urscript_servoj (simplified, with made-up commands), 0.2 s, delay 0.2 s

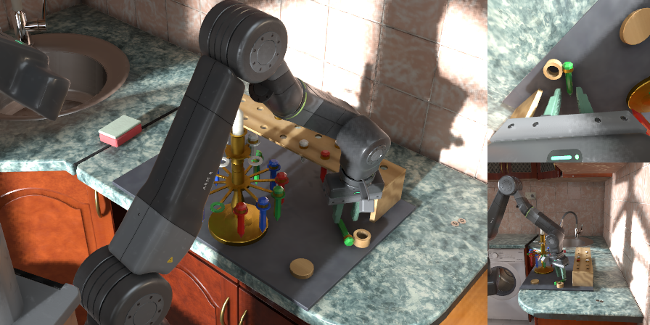R joints 25 43 84 14 48 112, 532 -245 56, 18 12 -98, -55 83 0, 29. Torso joints 496. Base. Camera -538 -454 996, 74 30 -60, 38 -92 0
servoj([0.4357, 0.7510, 1.4636, 0.2492, 0.8302, 1.9613])
rq_move(188)
set_torso([0.496])
set_base([0.000, 0.000, 0.0000])

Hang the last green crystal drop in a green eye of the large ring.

servoj([0.4310, 0.7498, 1.4636, 0.2455, 0.8301, 1.9667])
set_base([0.000, 0.000, -0.0002])
